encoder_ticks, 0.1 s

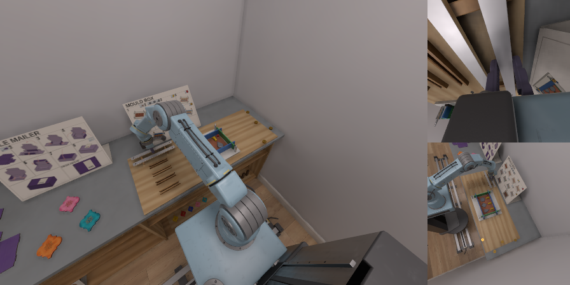R joints -6 64 18 72 -37 55 -75, 674 166 31, 0 0 -100, 100 0 0, 21. Torso joints 523. Base. Head -33 49. Camera 5 142 747, 55 -36 -76, -55 -84 0
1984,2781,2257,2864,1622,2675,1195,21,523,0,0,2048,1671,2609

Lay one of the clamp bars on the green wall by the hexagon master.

1984,2774,2257,2867,1623,2680,1196,12,523,0,0,2048,1671,2609
